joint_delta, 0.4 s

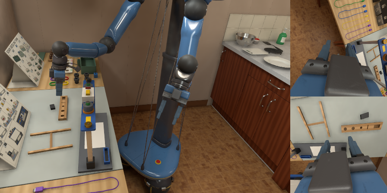R joints -9 40 66 -4 -99 33, 677 -135 209, 13 -5 -99, -42 -91 -1, 60. L joints 33 18 116 11 -100 4, 541 465 313, 56 14 -81, 47 -87 18, 51. Torso joints 770. Base. Camera 1109 850 813, -64 -57 -52, -70 71 8

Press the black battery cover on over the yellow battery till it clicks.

R569423514502617413500 L499500500499500500500 B500500500
